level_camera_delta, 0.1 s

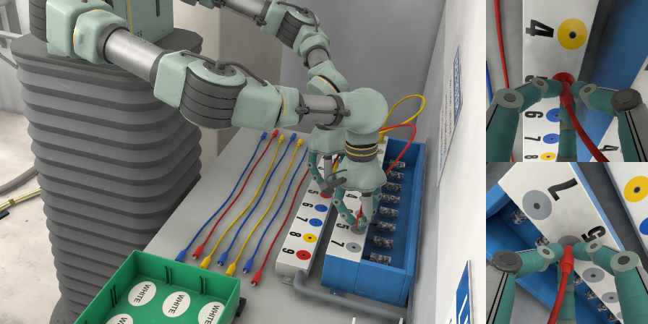R 259 618 810, 13 99 -4, -9 5 99, 11, tips 0 -13 146, 12 8 146, -12 5 146. L 230 664 1009, 11 99 -9, 93 -7 36, 11, tips 0 13 146, 13 -7 146, -12 -6 146. Base. Camera 730, 2 52 85, 100 -4 0

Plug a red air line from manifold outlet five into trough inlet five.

R502501500504500515496t500502499i498499500m502499499 L501501499510500511489t500499500i496501499m502500499 B500500500
